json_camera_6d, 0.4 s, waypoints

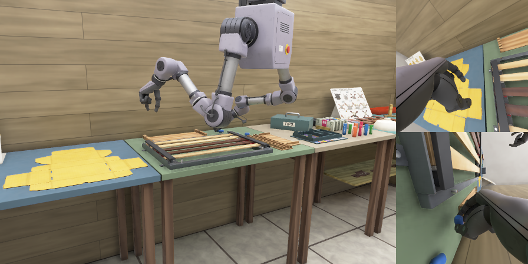R 131 -18 1978, -51 58 64, -69 16 -70, 15, tips 16 33 124, 22 64 125, 5 61 125, -12 43 56, -28 40 51. L -220 -110 1391, -1 97 23, 84 13 -52, 26, tips 15 -18 124, 23 -75 125, 5 -43 74, -11 -40 66, -27 -38 59. Base. Camera 462, 0 -98 -22
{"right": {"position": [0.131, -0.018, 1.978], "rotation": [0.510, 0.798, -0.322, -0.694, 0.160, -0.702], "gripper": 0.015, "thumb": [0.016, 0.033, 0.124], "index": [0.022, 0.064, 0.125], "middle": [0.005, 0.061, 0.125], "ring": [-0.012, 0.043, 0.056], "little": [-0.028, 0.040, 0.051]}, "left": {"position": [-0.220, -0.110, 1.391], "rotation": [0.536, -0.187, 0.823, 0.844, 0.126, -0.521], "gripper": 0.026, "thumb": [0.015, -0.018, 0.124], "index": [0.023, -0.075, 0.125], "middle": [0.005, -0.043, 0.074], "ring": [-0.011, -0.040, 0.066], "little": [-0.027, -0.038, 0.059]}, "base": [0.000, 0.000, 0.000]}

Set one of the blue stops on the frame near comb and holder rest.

{"right": {"position": [0.138, -0.050, 1.954], "rotation": [0.599, 0.524, -0.606, -0.745, 0.086, -0.662], "gripper": 0.000, "thumb": [0.018, 0.051, 0.117], "index": [0.021, 0.053, 0.122], "middle": [0.005, 0.050, 0.120], "ring": [-0.012, 0.043, 0.055], "little": [-0.027, 0.039, 0.052]}, "left": {"position": [-0.220, -0.110, 1.391], "rotation": [0.536, -0.187, 0.823, 0.844, 0.126, -0.521], "gripper": 0.026, "thumb": [0.014, -0.019, 0.124], "index": [0.023, -0.075, 0.125], "middle": [0.005, -0.043, 0.074], "ring": [-0.011, -0.040, 0.066], "little": [-0.027, -0.038, 0.059]}, "base": [0.000, 0.000, 0.000]}
